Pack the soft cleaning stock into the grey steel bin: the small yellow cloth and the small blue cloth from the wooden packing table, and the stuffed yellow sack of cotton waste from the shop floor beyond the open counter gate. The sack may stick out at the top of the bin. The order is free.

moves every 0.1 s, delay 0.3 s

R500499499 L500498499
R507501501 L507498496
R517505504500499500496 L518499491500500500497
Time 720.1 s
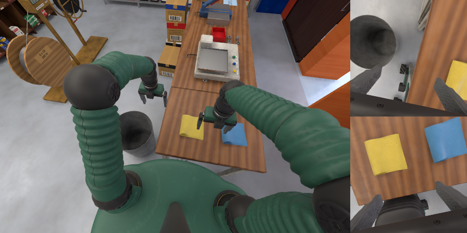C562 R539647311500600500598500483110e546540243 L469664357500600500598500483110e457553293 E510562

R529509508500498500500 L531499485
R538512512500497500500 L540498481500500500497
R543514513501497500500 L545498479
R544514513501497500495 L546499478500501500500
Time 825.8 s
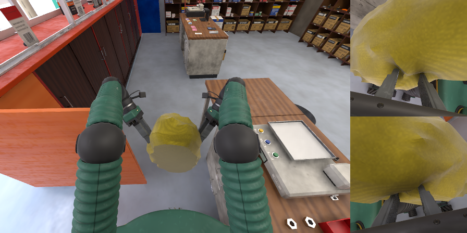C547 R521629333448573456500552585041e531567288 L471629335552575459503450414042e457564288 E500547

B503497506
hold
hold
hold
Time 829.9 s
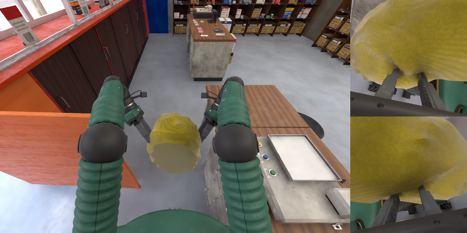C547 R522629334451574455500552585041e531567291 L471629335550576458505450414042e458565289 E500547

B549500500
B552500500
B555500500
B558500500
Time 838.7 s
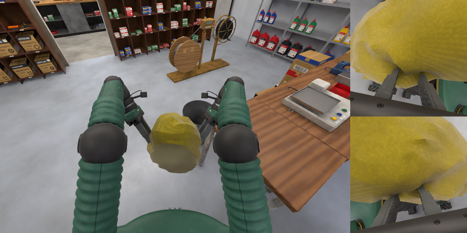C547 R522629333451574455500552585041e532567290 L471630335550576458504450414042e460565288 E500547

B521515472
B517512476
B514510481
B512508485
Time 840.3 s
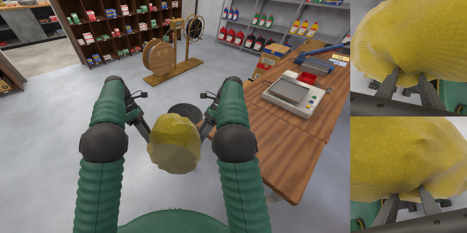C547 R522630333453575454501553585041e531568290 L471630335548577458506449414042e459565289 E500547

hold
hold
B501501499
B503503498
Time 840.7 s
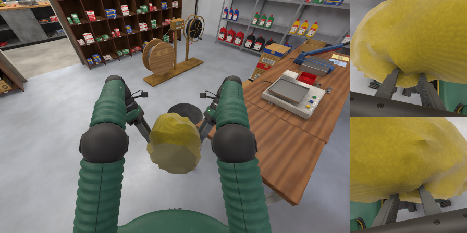C547 R522630334453575454501553585041e531568290 L471630335547577458506450414042e459565289 E500547

B507507496
B511511494
B514515492
B518519490
B522523487
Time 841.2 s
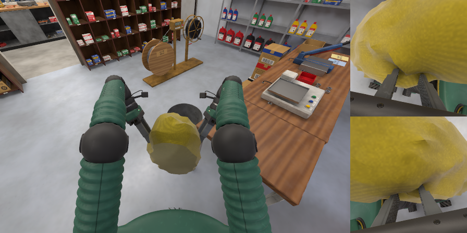C547 R522629334453575454500552585041e530568291 L470630336547578458506450414042e458565290 E500547

B526527485
B529530483
B532533482
B535536480
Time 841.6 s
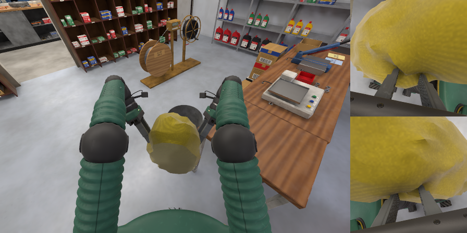C547 R521630334453575454500552585041e530568291 L470630336547578458506450414042e458565290 E500547

B538539478
B540542477
B543544476
B545545474
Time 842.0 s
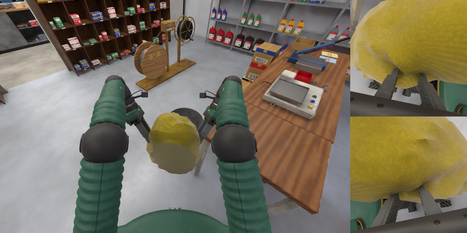C547 R521630334453575454501553585041e530568291 L470630336547578458506450414042e459565289 E500547

B547547473
B548549473
B549550472
B550551471
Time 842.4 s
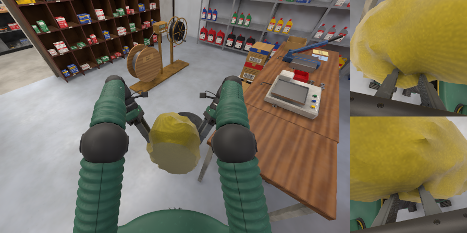C547 R522630334453575454501553585041e531568291 L471630336547577458506450414042e459565289 E500547

B551552471
B551552471
B551551471
B551551472
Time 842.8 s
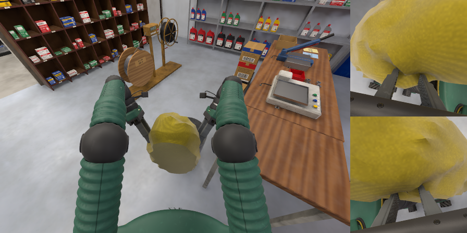C547 R522630334453575454501553585041e531568291 L471630336547577458506450414042e459565289 E500547

B550550472
B548549472
B547548473
B546547474
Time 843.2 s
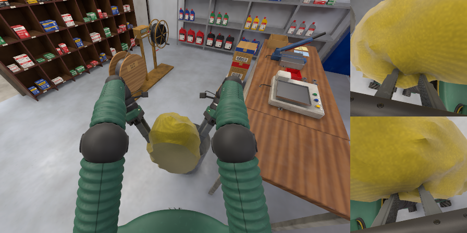C547 R522630334453575454501553585041e531568290 L471630336547577458506450414042e460565289 E500547

B544544475
B541542476
B539540478
B536537480
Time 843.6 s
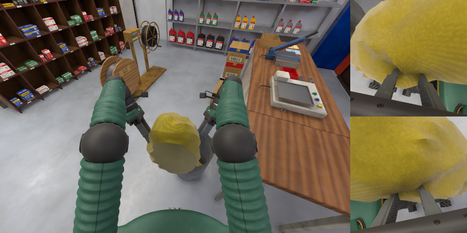C547 R522630334453575454501553585041e531568290 L471630335547577458506450414042e460565289 E500547

B533534481
B530531482
B527528485
B523524487
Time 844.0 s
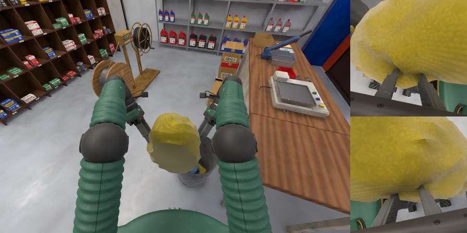C547 R522630333453575454501553585041e531567290 L471630335547577458506450414042e460565289 E500547

B519520488
B516517491
B512513493
B508508495
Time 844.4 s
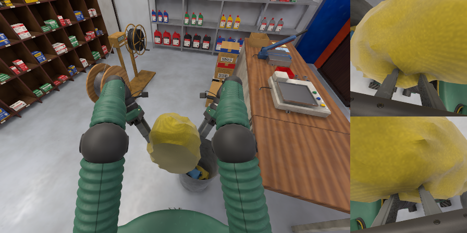C547 R522630333453575454501553585041e532567290 L471630335547577458506450414042e460565288 E500547

B504504498
B502503498
B502505494
B503510488
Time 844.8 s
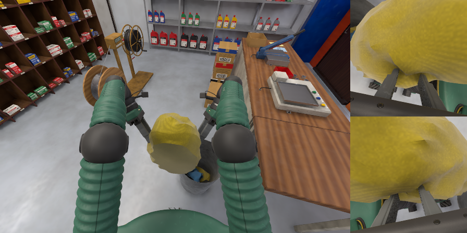C547 R522630333453575454501553585041e532567290 L471630335548577458506450414042e461565288 E500547

B505515482
B507521476
B508526470
B510531463
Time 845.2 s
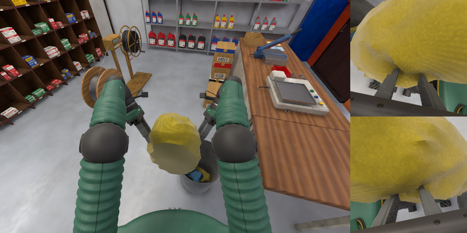C547 R521630334453575454500553585041e530567291 L470630336547578458506450414042e458565289 E500547

B513535458
B515539453
B516543447
B518548442
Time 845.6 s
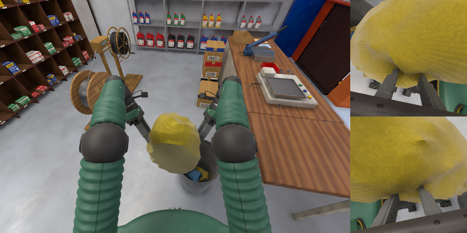C547 R521630334453575454500552585041e530568291 L470630336547578458506450414042e458565289 E500547

B519551438
B521554435
B522558431
B523560427
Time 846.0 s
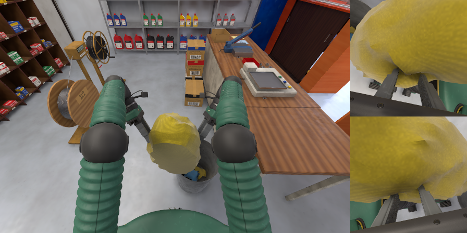C547 R521630334453575454500552585041e530568291 L470630336547578458506450414042e458565289 E500547

B524562425
L510496497 B526564423
B526566421
B526566419
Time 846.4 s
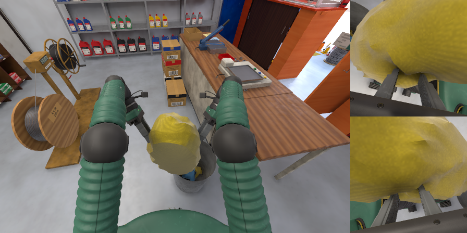C547 R522630334453575454501552585041e530568291 L470630336547577458506450414042e459565289 E500547

B527567418
B527567419
B527567419
B527567419
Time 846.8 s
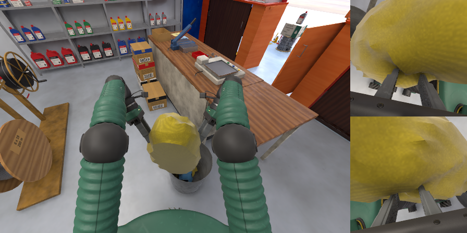C547 R522630334453575454501552585041e531568291 L471630336547577458506450414042e459565289 E500547

B526566420
B525564422
B525562424
B524561427
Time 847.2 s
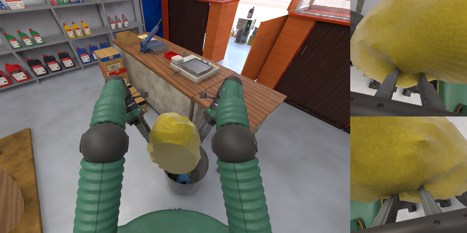C547 R522630334453575454501552585041e531568291 L471630336547577458506450414042e460565289 E500547

B523558430
B521555434
R492497498 B520552438
B518549441
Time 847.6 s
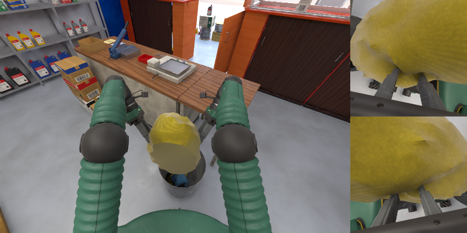C547 R522630334453575454501552585041e531568290 L471630336547577458506450414042e460565289 E500547

B517545446
B515540451
B513536456
B511532462
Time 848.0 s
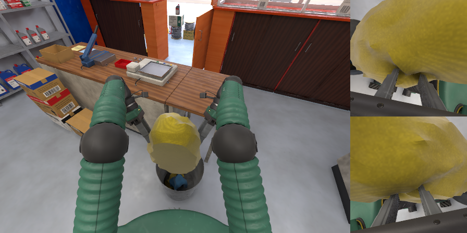C547 R522630334453575454501552585041e532568290 L471630335547577458506450414042e460565289 E500547

B510527468
B508522474
B505517480
B503512486
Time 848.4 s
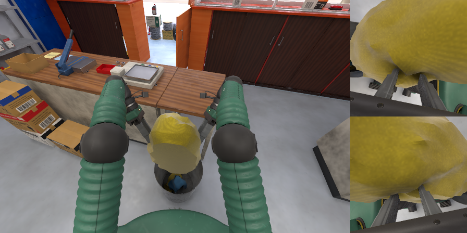C547 R522630334453575454501553585041e532568290 L471630335547577458506450414042e460565289 E500547

B502506493
hold
hold
hold
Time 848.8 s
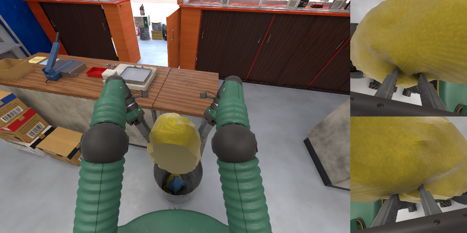C547 R522630333453575454501553585041e532568290 L471630335547577458506450414042e461565289 E500547

hold
hold
R500498498500500500500 L500498498500500500500
R500498499 L502498499
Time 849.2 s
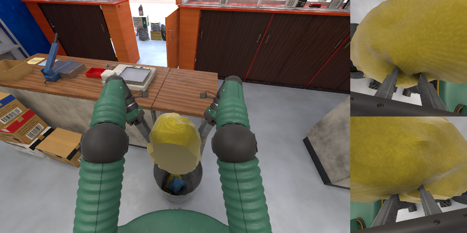C547 R522630334453575454501553585041e531568290 L471630335547577458506450414042e459565289 E500547

R492498506 L517498504
R491498512 L527498510
R499502517 L527502516
R504509520 L525509519
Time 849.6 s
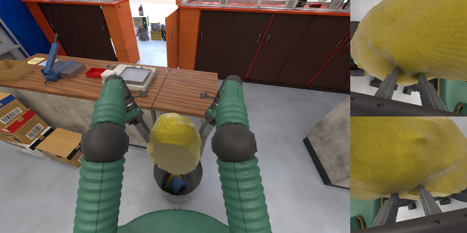C547 R523630334455576453501553585041e531568291 L469630336546578458507450414042e459565289 E500547

R504520518 L523520517
R501531514 L520530512
R497541509 L516539507
R494547505 L514546503
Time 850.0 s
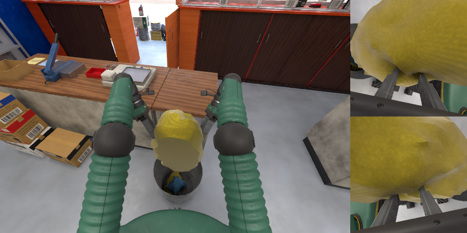C547 R526632341456576452501553585041e535574298 L475633343544579457507449414042e461572295 E500547

R491550501 L513550500
R490550500 L512550498
R489551499 L512549497
R489551499 L512550497
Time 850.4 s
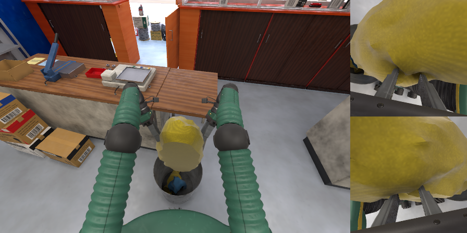C547 R530650346455576452500554584041e537584304 L478651348545578457507449414042e462581301 E500547

R488551498503502503500 L511550497502499497500
R488551499 L511550497503499497500
R488549499504502502500 L512550496504499496500
R488549500504502502500 L512550497504499496500
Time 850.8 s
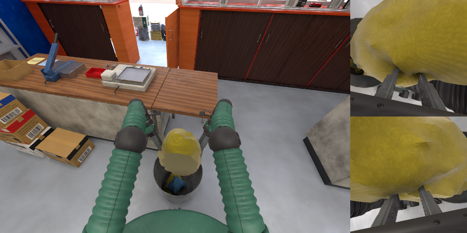C547 R530673346455576452500554584041e536594308 L478674348545578457507449414042e464590306 E500547

R488551500504502503500 L512549497504499497500
R488551500504502503500 L513549498
R487550500504502502500 L513550499503500496500
R487549500504502502500 L513550498504500496500
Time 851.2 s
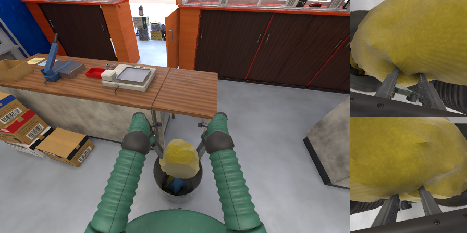C547 R530696345456577455501551586041e535605312 L478697348545580460507452412042e465601310 E500547

R487550501504502503500 L513550498504499496500
R487550501505502503500 L513549498504498496500
R487546502 L514545499504499496500
R487540501504503503500 L514540498504499496500
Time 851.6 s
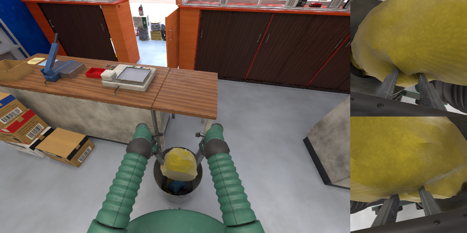C547 R530719345456579457500548588041e537620314 L478720348544581462506455411042e464616312 E500547

R487534501505503503500 L514533498504499496500
R486527502505502503500 L514526499504499496500
R486521502504502504500 L514519500504499496500
R486515502504503504500 L514513499503499496500
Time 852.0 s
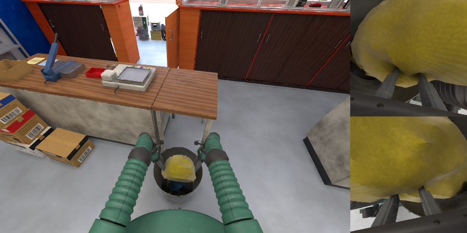C547 R530740345456580460500545589041e541637312 L479741347544583465506459409042e461633312 E500547

R487507502 L513505499
R486499502502502503500
L513495498501499496500
hold
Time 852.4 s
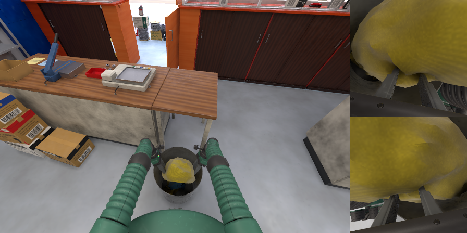C547 R529751345456582463500541591041e544646310 L479752348544584469506462408042e459642311 E500547

R487497502 L514495499
hold
hold
hold
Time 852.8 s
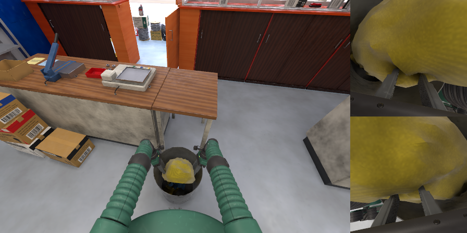C547 R529752345456582464500540592041e544647310 L479752348544584470507463407042e459642311 E500547

hold
R500493501501502503519 L500492499500499496518
R514488501502502503539 L486487498501499496538
R524478496503502503500 L476477494502499496500
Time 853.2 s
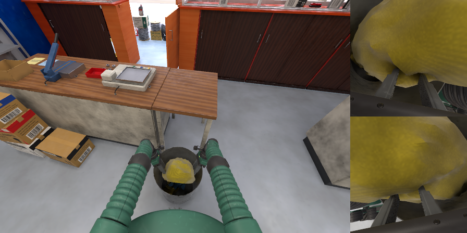C547 R529752345456582464500540592041e544647310 L479753348544584470507463407042e459642311 E500547

R531467489503502502500 L469467488503500498500
R525457484505501500500 L474457484505500499500
R515451480506500500500 L484451480506500500500
R509448477506500500500 L490448477506500500500e507435494
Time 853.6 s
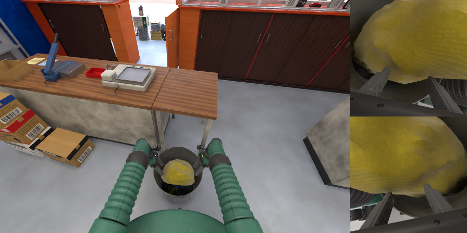C547 R535748345454582466500538592071e545641312 L473748347547583471506464407080e457636312 E500547

R509448476505500500500e492440493 L490448476506501500500
R509447477505499500500 L491448476505501500500
R509448477506499500500 L491448477505501500500
R509448477506499500500 L491448477505500500500
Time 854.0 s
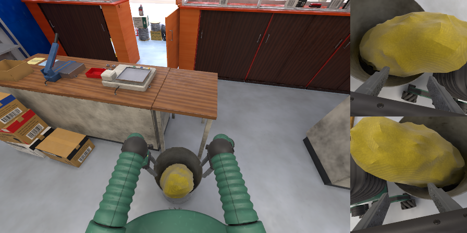C547 R543729338453584474501530596080e540615314 L465729340548585479507473404080e460610313 E500547

R509448477505499500500 L490448477506500500500
R509448478505499500500 L491448476506501500500
R509450478505500500500 L491450477505501500500
R507459482504500500500 L493459481504501500500
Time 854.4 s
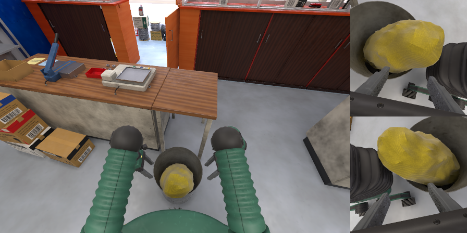C547 R547708328453587483501520598080e538590307 L461708330547587488507482402080e461585305 E500547

R505470487503499501500 L495470486503500499500
R503483493 L498483492
R502493498500500500500
hold
